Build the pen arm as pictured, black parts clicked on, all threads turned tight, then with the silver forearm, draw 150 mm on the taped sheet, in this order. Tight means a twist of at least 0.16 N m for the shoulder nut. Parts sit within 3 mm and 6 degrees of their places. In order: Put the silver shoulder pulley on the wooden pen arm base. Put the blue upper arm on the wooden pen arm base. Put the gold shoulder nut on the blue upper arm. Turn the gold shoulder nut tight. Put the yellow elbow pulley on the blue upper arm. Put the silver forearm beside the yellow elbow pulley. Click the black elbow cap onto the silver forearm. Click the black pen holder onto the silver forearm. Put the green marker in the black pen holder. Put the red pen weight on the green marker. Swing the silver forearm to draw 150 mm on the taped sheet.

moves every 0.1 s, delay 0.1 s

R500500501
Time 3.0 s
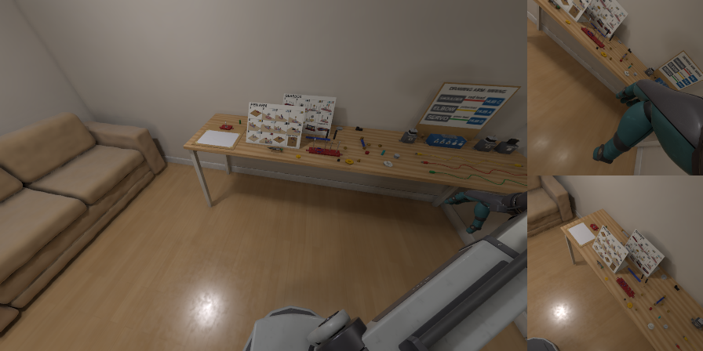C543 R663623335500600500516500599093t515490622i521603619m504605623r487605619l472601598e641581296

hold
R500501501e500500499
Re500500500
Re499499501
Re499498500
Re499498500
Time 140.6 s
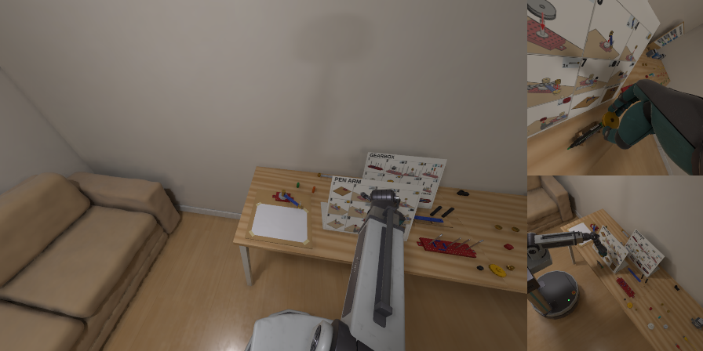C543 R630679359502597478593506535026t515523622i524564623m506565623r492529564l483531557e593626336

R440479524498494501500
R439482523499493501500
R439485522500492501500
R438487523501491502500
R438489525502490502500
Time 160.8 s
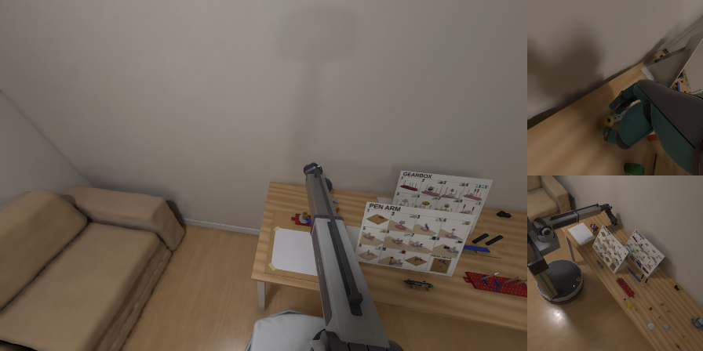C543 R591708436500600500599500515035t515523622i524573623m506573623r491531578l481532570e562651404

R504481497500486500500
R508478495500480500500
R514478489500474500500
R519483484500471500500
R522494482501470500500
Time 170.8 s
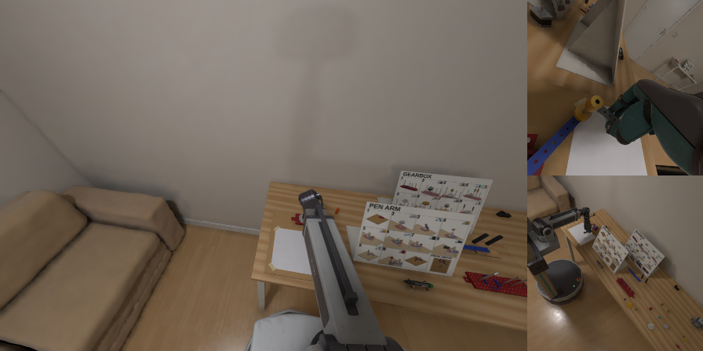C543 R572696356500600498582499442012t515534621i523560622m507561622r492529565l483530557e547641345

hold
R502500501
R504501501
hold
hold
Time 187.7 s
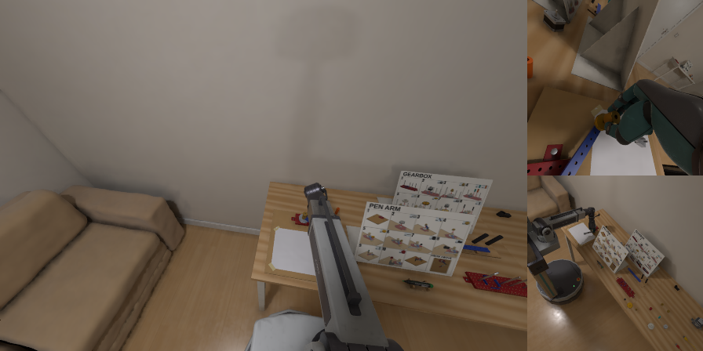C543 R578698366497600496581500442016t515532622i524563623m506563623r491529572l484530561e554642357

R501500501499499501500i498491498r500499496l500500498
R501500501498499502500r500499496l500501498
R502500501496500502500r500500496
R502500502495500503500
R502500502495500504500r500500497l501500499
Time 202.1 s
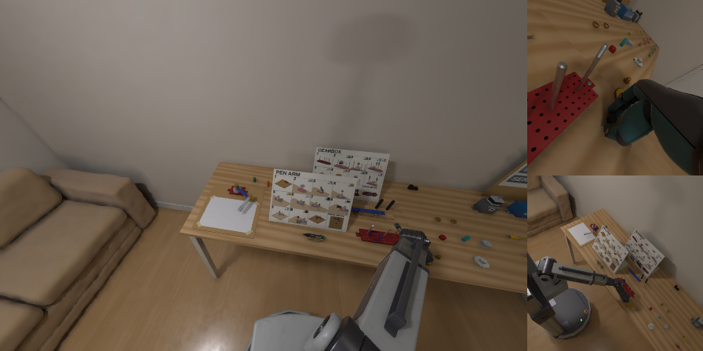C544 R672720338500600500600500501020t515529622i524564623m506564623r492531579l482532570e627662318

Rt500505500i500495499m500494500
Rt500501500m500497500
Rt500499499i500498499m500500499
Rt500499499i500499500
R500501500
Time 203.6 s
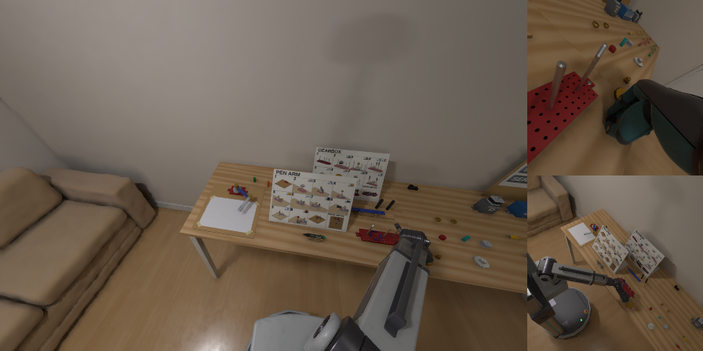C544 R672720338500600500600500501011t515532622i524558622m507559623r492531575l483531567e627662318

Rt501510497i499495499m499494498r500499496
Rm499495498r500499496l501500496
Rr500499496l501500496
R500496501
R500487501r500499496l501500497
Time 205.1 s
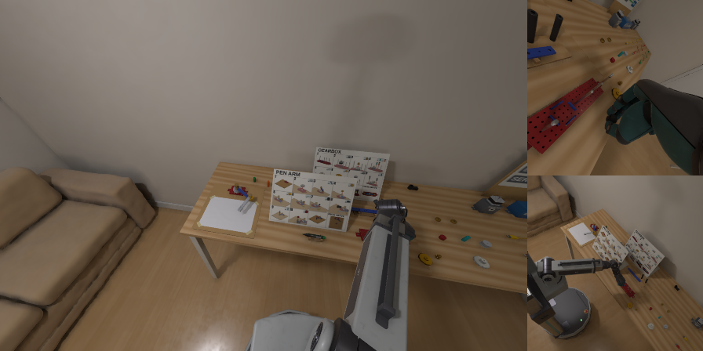C544 R638692350500599483600500503010t515533622i524557622m506559623r492528565l483530557e595638334

R436488524495495501500
R435491524495493501500
R435492523496492501500
R435493523497491502500
R435493523497490502500
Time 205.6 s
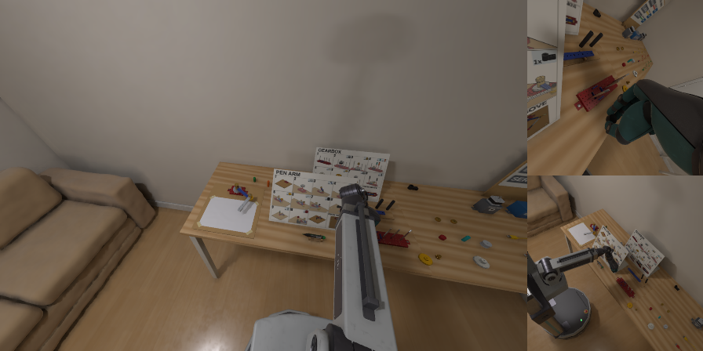C544 R605686361503597475599500514010t515533622i524557622m506559623r492528565l483530557e567634342

R435494522497489501500
R435494522498488501500
R434494522499487501500
R434494521500486501500
R434494520501484501500
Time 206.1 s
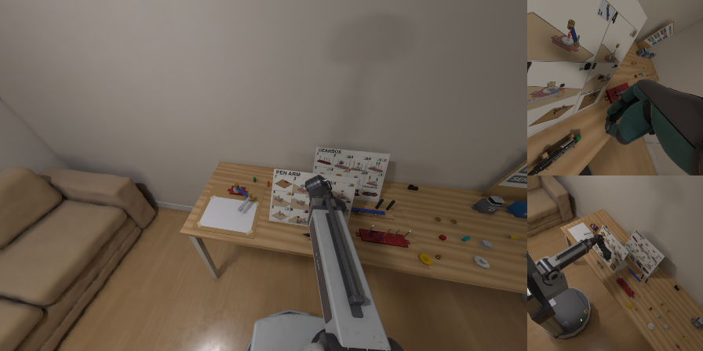C544 R571682371509596473594501535010t515533622i524557622m506559623r492528565l483530557e540631347

R434494519501483502500
R434493518501482502500
R434493517501481503500
R434492517502480503500
R434492517503479503500
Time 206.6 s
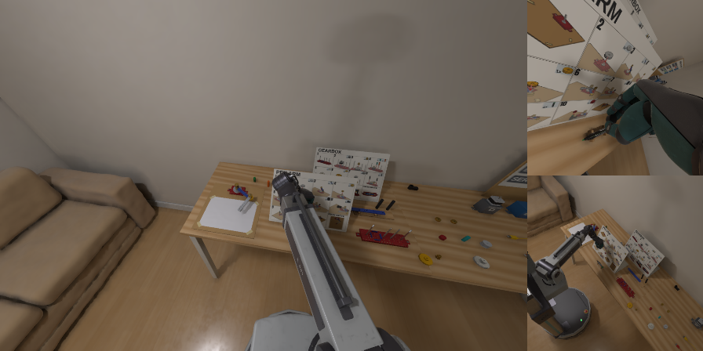C544 R537678380515597479579502562010t515533622i524557622m506559623r492528565l483530557e515627347

R434493517503478504500
R435496519503477505500
R436499523503476505500
R441504529504474506500
R446512537504473507500
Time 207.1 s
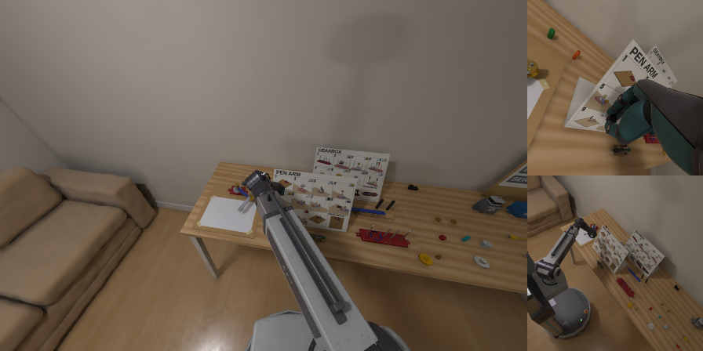C544 R503676390516598490548501588010t515533622i524557622m506559623r492528565l483530557e495626347

R454519544503472507500
R461526549502471508500
R469530548502471509500
R476532544502473509500
R485530534502478508500
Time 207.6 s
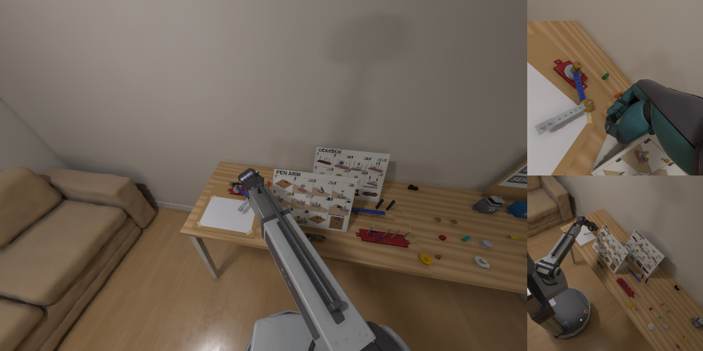C544 R481688412507600498500502600010t515533622i524557622m506559623r492528565l483530557e493636365

R493526521501485506500
R498517510501492504500
R500508504
Rt500512496i499496499
Rt500509496i499497499m500494497
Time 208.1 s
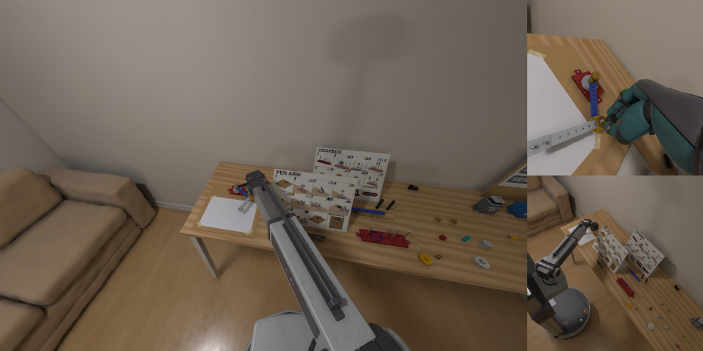C544 R478697419500600500481500598010t515533622i524557622m506559623r492528565l483530557e496643370

Rt500509497i499496499
hold
Rt500510497m499495498
hold
hold
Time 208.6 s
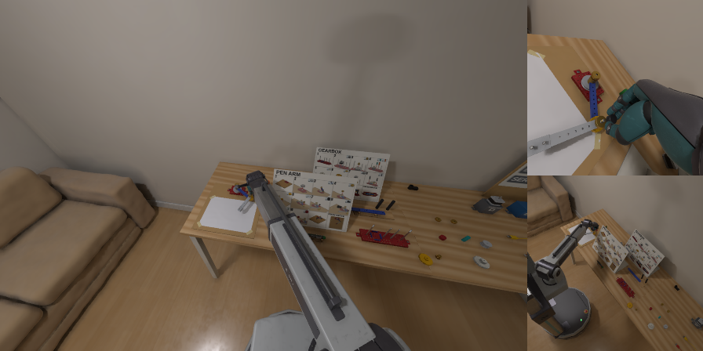C544 R478697420500600500481500598010t515533622i524557622m506559623r492528565l483530557e496643370

R500501500
R499503500
R498504500
R498504499
R498504499
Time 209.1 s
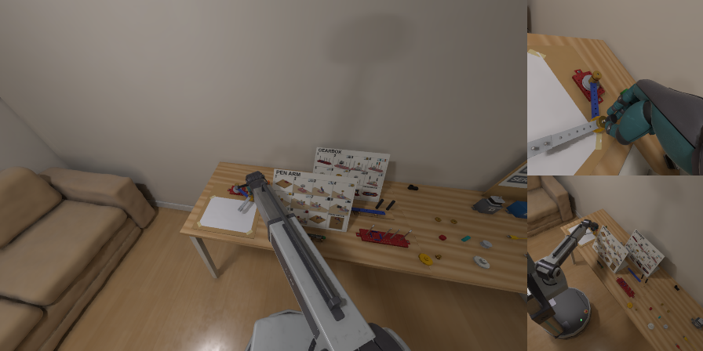C544 R477698419500600500481500598010t515533622i524557622m506559623r492528565l483530557e495644370

R499504500
R500504500
R500504500
R501504501
R501504501
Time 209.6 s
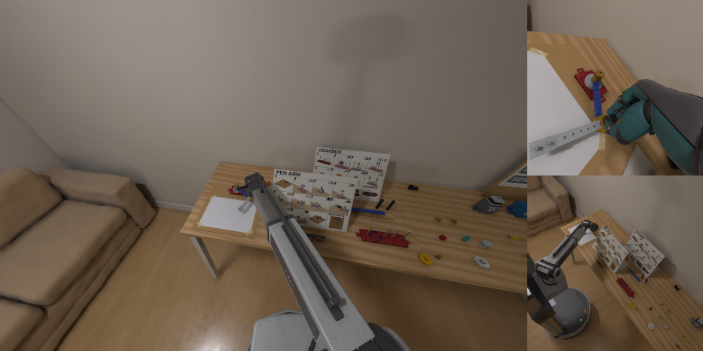C544 R476701419500600500481500598010t515533622i524557622m506559623r492528565l483530557e495646370

hold
hold
hold
hold
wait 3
Rt501514495i499494498m500492496
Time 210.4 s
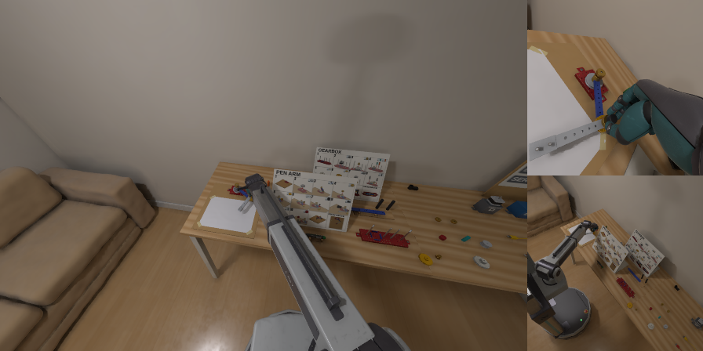C544 R476702419500600500481500598010t515533622i524557622m506559623r492528565l483530557e495647370

R501501500t502516494i498493498m500491496
R501502500t502517494i498492498m500490496
R501503501
R501503501
R502503500i499493498
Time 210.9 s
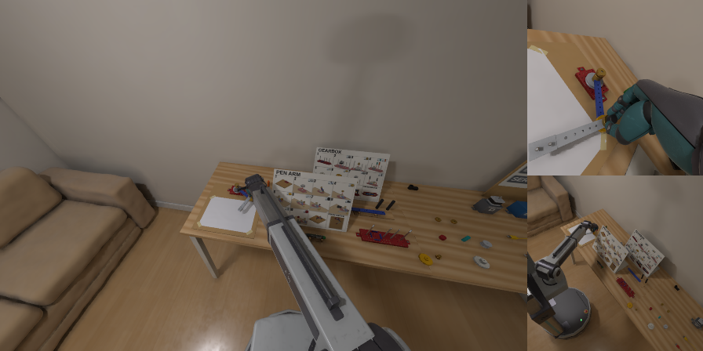C544 R476702419500600500481500598009t515533622i523556621m506558623r492528565l483530557e495648370

R502504500t502519493m500490495
R501506500t502521492i498492498m499489495
R501507500t502523490i498491497m499488494
R501509500t503524490i498491497m499487494
R501510501
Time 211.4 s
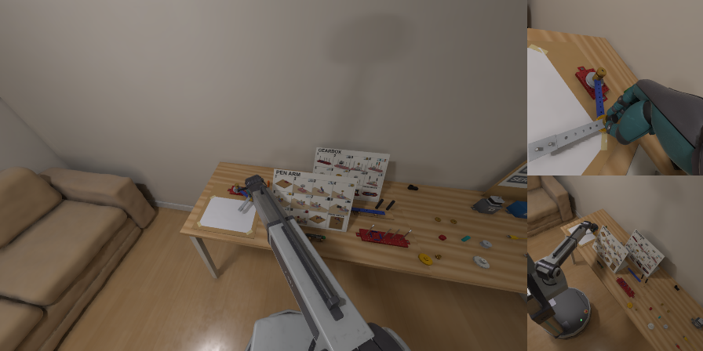C544 R476703419500600501481499598008t515534621i524555621m506558622r492528565l483530557e495649371

R501500501
Ri498490496m500489495
hold
hold
hold
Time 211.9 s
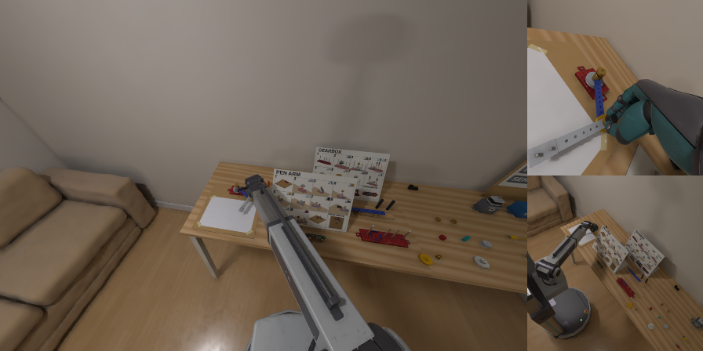C544 R476703419500600500481500598008t516533622i524555621m507558622r492528565l483530557e495648370

hold
R502500500t502519493i498493498m499490496
R502499500t501508497i499497499m500496498r500500499
R501498500t500499500i500499500m500500499r500500501
R501498500i500500499m500501500r499500500
R501498500t500499500i500502500r500500499
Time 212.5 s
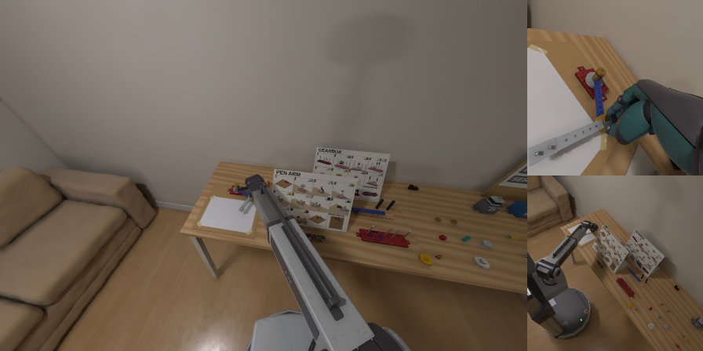C544 R476703419500600500481500598011t516531622i525556622m507559622r492528565l483530557e495648370

Ri500503500m500501500r500500499
Rt500498500m500502500
R501498500t500493499i501510500m500508499r500500503l500500502
R501497500t499494500i500511500m500509500r499501505l500500505
R501496500t499497500i499509501m500506500r499501505l499501510
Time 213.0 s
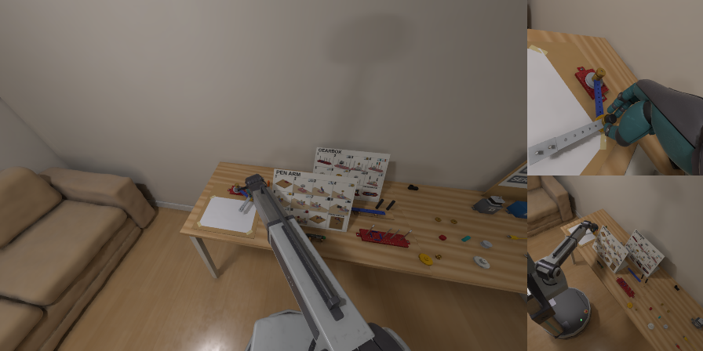C544 R476702419500600500481500598025t516526621i525566622m507567622r492528568l483530559e495647370

R501494501l499501507
R501491501i499500501r500502505
R501490501r500502505l500501502
R501491500l500501502
R501495500r500501504l500501505
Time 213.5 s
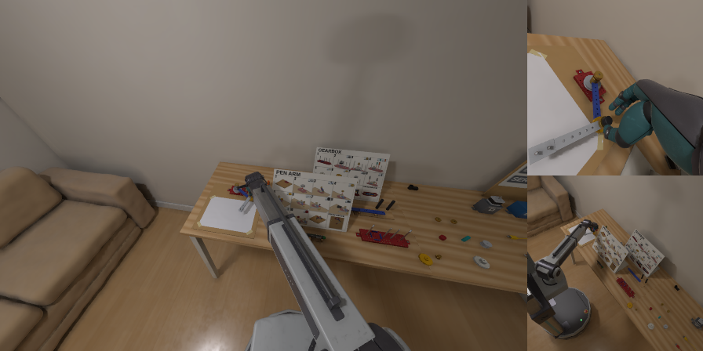C544 R476698419500600500481500598028t515526622i524569623m507569623r492531576l482532566e495644370

hold
hold
R501489501500501500500t500498500i500502500m500502500
R502476500500502500500t500497500i500503500m500503500
R503459500500504500500
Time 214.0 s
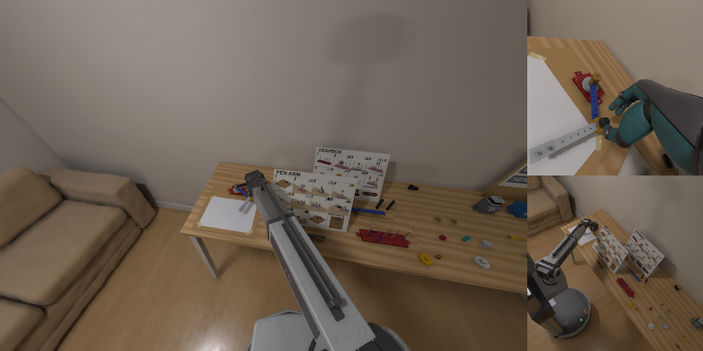C544 R477693419500600500482500598030t515525622i524570623m507570623r492531578l482532570e495640370

R505448501500506499500
R511439503500507499500
R519437504500507500500
R528439506500507500500
R534443506499507500500
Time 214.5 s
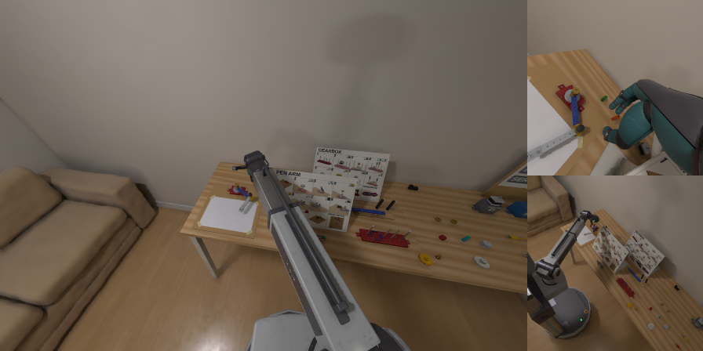C544 R484663421501600500494500600033t515523622i524572623m507572623r492531578l482532570e498614370

R539450506499506500500
R539458505500505500500
R531469504500504500500
R520478503500503500500
R510489502
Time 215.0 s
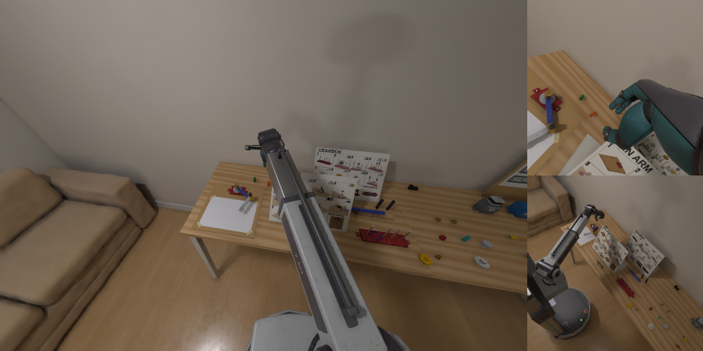C544 R499643423500600500503500600033t515523622i524572623m507572623r492531578l482532570e509598372

R505496501
hold
hold
hold
B501496500
B502490500
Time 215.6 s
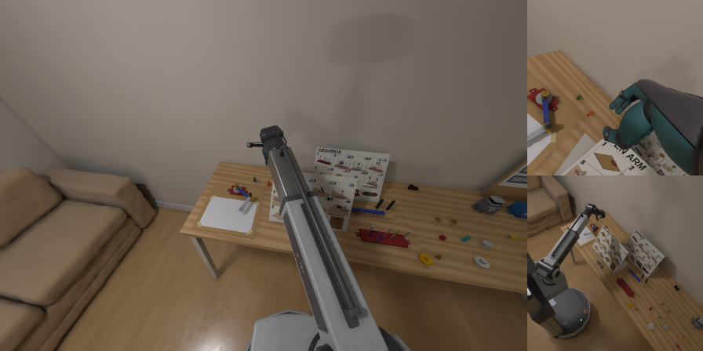C544 R500642423500600500503500600033t515523622i524572623m507572623r492531578l482532570e511597372

B504483500
B505476500
B506468499
B508461499
B510455499
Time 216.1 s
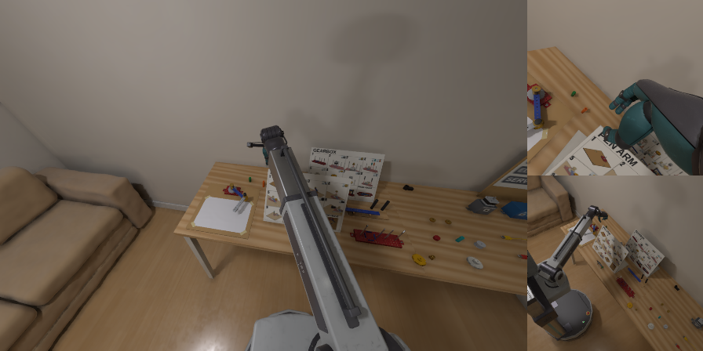C543 R507636424501600500504500600033t515523622i524572623m507572623r492531578l482532570e520591373

B511449500
B511444499
B512439499
B513435499
B514432499
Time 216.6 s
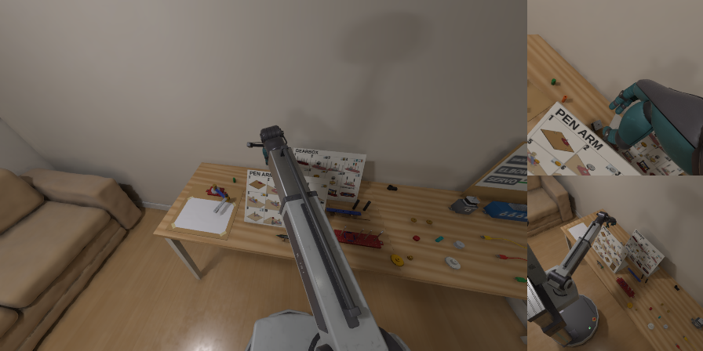C543 R510638429501600500504500600033t515523622i524572623m507572623r492531578l482532570e524592378

B515429499
B516427499
B516426499
B515426499
B515426499
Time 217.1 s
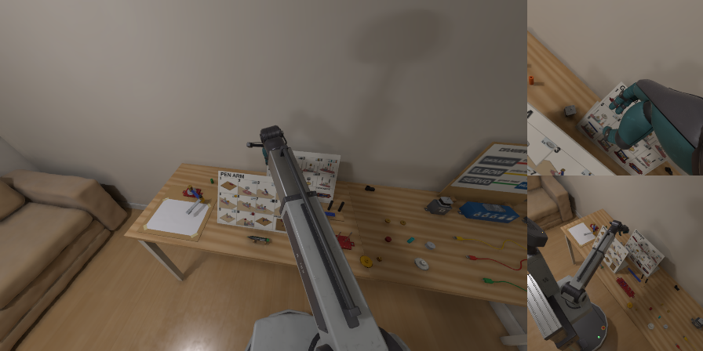C543 R510638423500600500505500600033t515523622i524572623m507572623r492531578l482532570e523592372

B515428499
B515430499
B514432499
B513435499
B512440499
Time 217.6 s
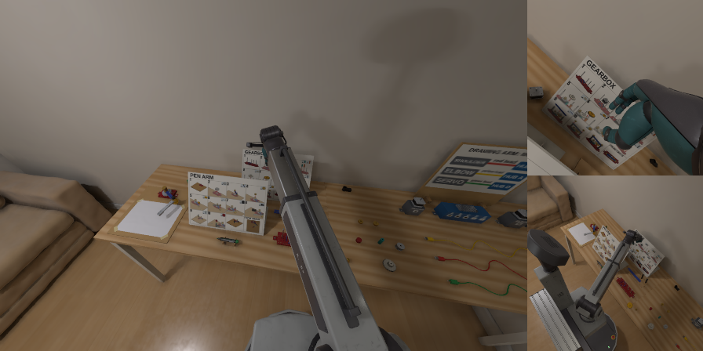C543 R510637426500600500502500600033t515523622i524572623m507572623r492531578l482532570e523591375

B511445499
B511450499
B510456500
B508462500
B506469499
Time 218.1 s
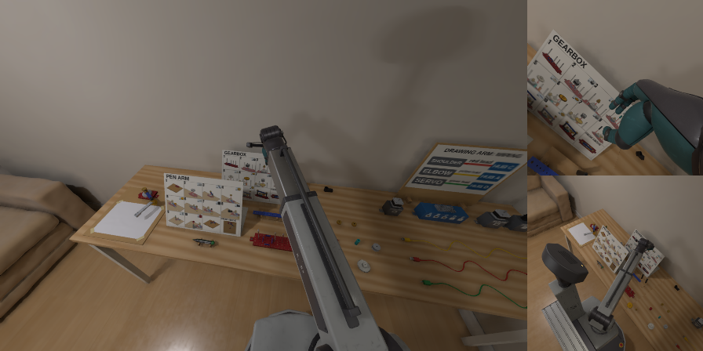C543 R507636425500600500503500600033t515523622i524572623m507572623r492531578l482532570e518591374

B505476499
B503483500
B502491500
hold
hold
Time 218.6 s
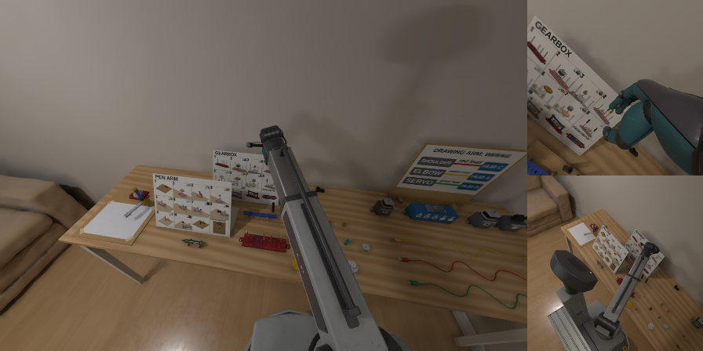C543 R503634421500600500503500600033t515523622i524572623m507572623r492531578l482532570e512589370

hold
hold
hold
R511505501
R522512502
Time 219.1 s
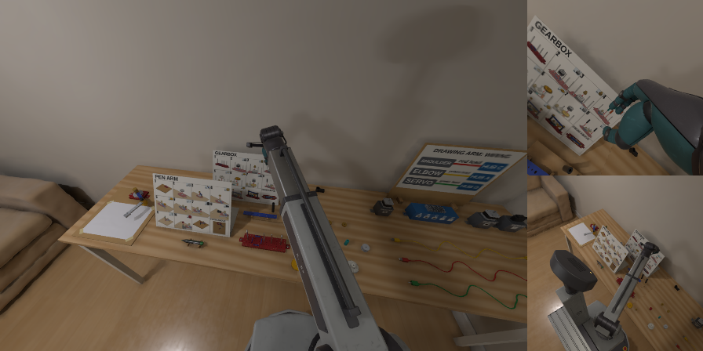C543 R503635421500600500503500600033t515523622i524572623m507572623r492531578l482532570e513590370

R536520502500501500500
R547526503
R555530503500501500500
R559533504500501500500
R560535506500502500500
